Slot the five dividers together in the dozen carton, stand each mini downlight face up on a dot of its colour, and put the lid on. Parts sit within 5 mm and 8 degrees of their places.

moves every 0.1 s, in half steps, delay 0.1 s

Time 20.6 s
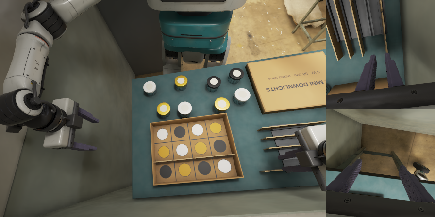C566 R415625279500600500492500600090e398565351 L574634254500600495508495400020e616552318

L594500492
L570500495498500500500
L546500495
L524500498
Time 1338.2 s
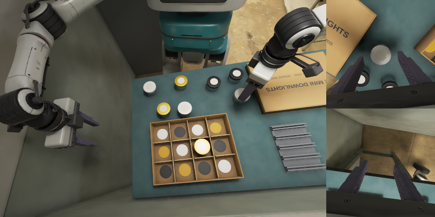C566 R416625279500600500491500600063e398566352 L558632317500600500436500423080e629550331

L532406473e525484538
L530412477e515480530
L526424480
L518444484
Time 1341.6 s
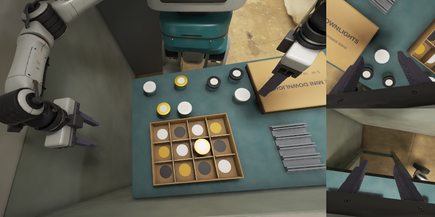C566 R416625279500600500491500600063e398566352 L565611312500600500436500423080e635547340

L506482494
hold
L500500500
hold
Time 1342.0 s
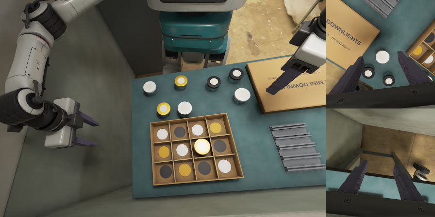C566 R416625279500600500491500600063e398566352 L567606310500600500436500423080e635546340

L498502502
L492516504
L486532510
L478552518
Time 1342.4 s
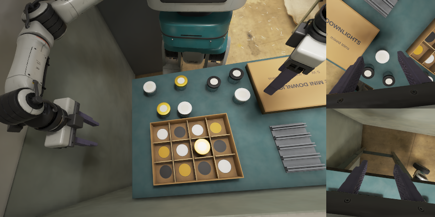C566 R416625279500600500491500600063e398566352 L565608311500600500436500423080e635546340

L470570525e490502482
L466586529e484502474
L466592529e477508464
L470586525e477512462
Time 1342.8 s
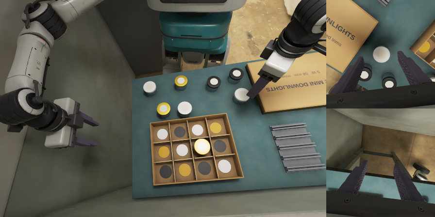C566 R416625279500600500491500600063e398566351 L559624316501600500436501423080e632547335

L478574518500500502500e479514468
L488556510
L494538504
L498520502
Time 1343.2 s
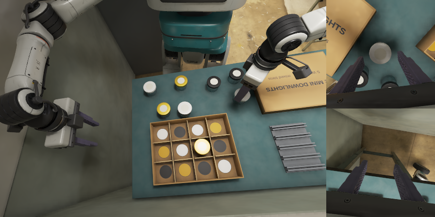C566 R416625279500600500491500600063e398566351 L555639320500600500436500423080e626549328

hold
hold
hold
L506484496
L512466490
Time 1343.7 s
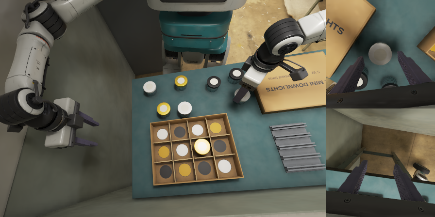C566 R416625279500600500491500600063e398566352 L555641320500600500436500423080e626550327

L518446484
L524430480
L528414476
L532406473
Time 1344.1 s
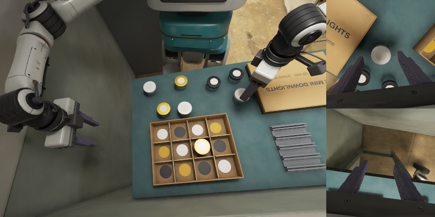C566 R416625279500600500491500600063e398566352 L559630317500600500436500423080e631549333

L530412477
L524426480
L518446484
L512464490
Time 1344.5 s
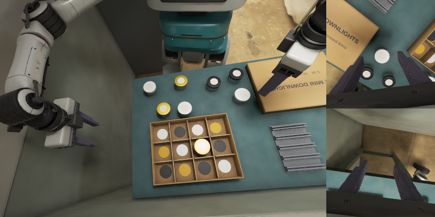C566 R416625279500600500491500600063e398566352 L565611312499600500436500423080e635548339

L506482496
L502494498
hold
hold
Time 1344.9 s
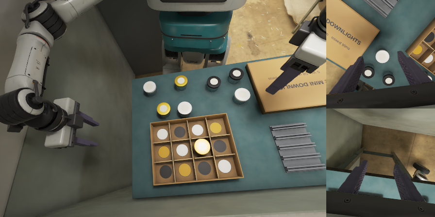C566 R416625279500600500491500600063e398566352 L566606310500600500436500423080e635547340

L494516504
L486534510
L478554518e492498490
L470570525
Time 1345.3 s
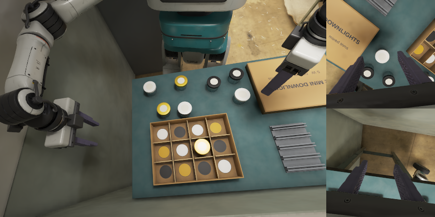C566 R416625279500600500491500600063e398566352 L564611312500600500436500423080e635547339

L466584529
L467592531
L470586525
L478574518
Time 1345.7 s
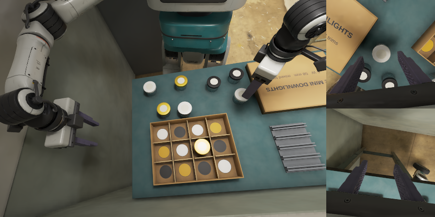C566 R416625279500600500491500600063e398566352 L557629318501600500436501423080e630548333

L488556510e484510478
L494538504
L498520500
L500506500
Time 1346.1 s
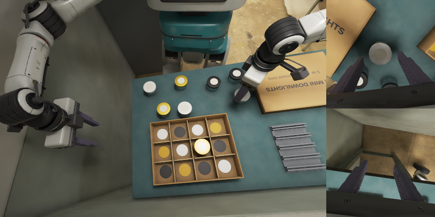C566 R416625279500600500491500600063e398566351 L555641320500600500436500423080e626551327

hold
hold
L506484496
L512466490
L518446486
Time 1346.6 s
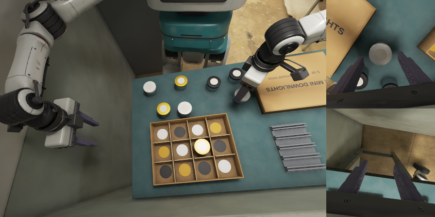C566 R416625279500600500491500600063e398566352 L555640320500600500436500423080e627551328

L522430482
L528414476
L532406473e521484536
L530412475e515480530
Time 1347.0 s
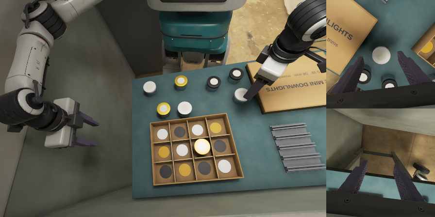C566 R416625279500600500491500600063e398566352 L560625315499600500436500423080e633549335

L526426480
L520444484
L512464490
L506482496
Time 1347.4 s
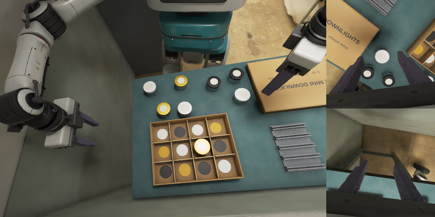C566 R416625279500600500491500600063e398566352 L566608311499600500436500423080e635547340

hold
L500500498
hold
hold
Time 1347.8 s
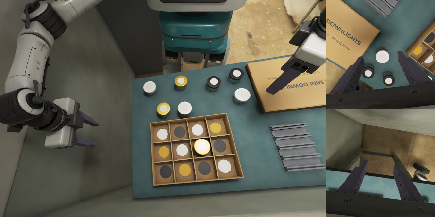C566 R416625279500600500491500600063e398566352 L566606310500600500436500423080e635546340

hold
L494516506
L486534512
L478552518
L470570525
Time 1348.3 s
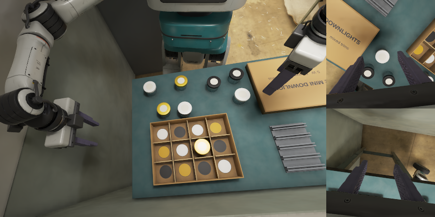C566 R416625279500600500491500600063e398566351 L565609311500600500436500423080e635547339

L466586529e482504472
L464592529
L470584525
L478574518
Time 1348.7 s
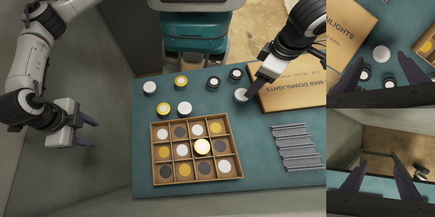C566 R416625279500600500491500600063e398566351 L558627317500600500436500423080e630548333

L488556510
L494538504
L498520500
hold
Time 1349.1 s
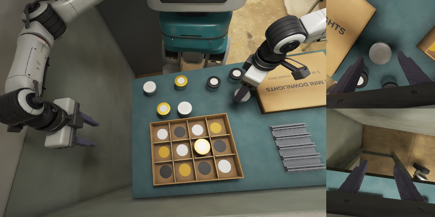C566 R416625279500600500491500600063e398566351 L555640320500600500436500423080e626551327

hold
hold
L506484496
L512466492e514486520
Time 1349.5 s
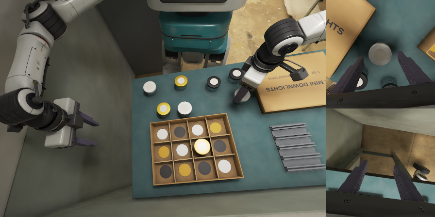C566 R416625279500600500491500600063e398566351 L555640320500600500436500423080e626552327

L518446486
L522430480
L528414476
L532406473
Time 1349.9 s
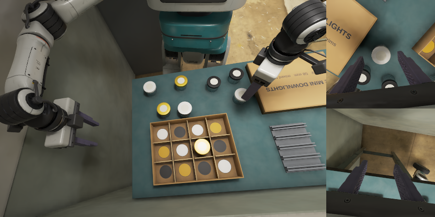C566 R416625279500600500491500600063e398566352 L559627316500600500436500423080e631549333

L530412475
L526426480e508484520
L518446484
L512464490
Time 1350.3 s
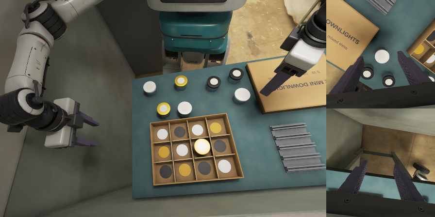C566 R416625279500600500491500600063e398566352 L565609311499600500436499423080e635547340

L506482494
hold
L500500500
hold
L500502502
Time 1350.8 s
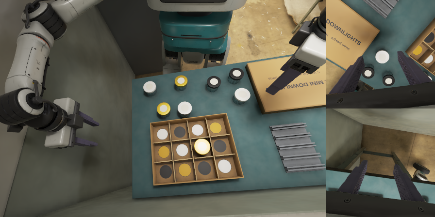C566 R416625279500600500491500600063e398566352 L566606310500600500436500423080e635546340

L494514506
L486532510
L478554516
L470570525
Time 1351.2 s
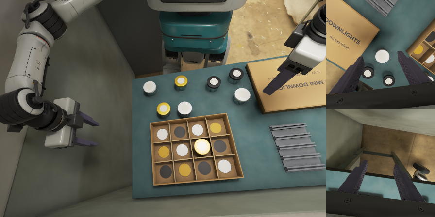C566 R416625279500600500491500600063e398566352 L565609311500600500436500423080e635546339

L466584529e482504472
L467592531e475504466
L470586525
L478574518
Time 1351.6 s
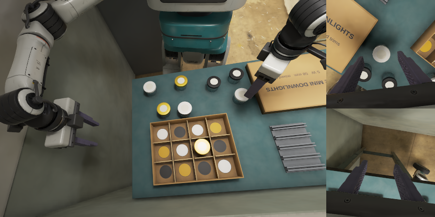C566 R416625279500600500491500600063e398566351 L558627317501600500436500423080e630547333

L488556510
L494538506
L498520502
hold
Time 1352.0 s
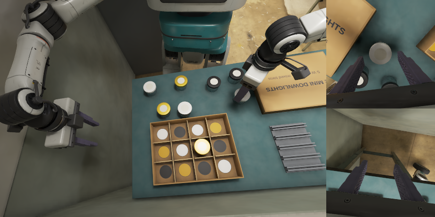C566 R416625279500600500491500600063e398566351 L555640320500600500436500423080e626551327

hold
hold
L504484494
L510466490
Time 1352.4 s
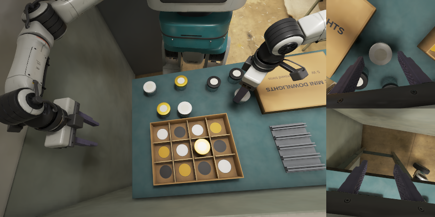C566 R416625279500600500491500600063e398566351 L555641320500600500436500423080e626551327

L518446486
L524430480e525484536
L530414475e525482540
L532406473e523486536
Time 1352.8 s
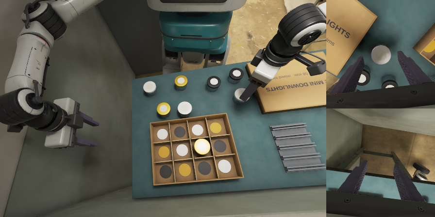C566 R416625279500600500491500600063e398566351 L558630317500600500436500423080e631549333

L530412477e514490526
L526426480e508488518
L518446484
L512464488
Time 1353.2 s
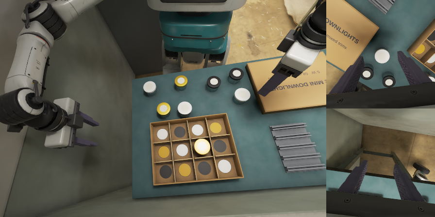C566 R416625279500600500491500600063e398566352 L565611312499600500436500423080e635547340

L506482494
hold
L500500500
hold
